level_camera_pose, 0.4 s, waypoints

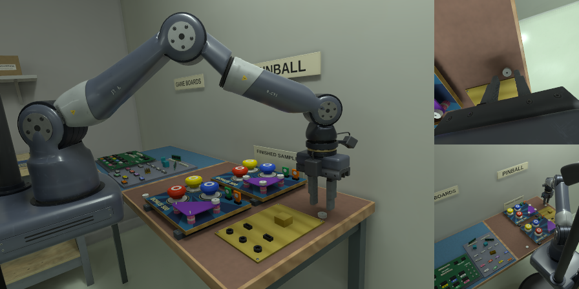R 229 287 588, 0 100 0, 59 0 -80, 33. Base. Camera 312, -2 21 98, 100 9 0
R557572397500600500559500420033 B500500500

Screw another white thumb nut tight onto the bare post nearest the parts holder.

R557577397
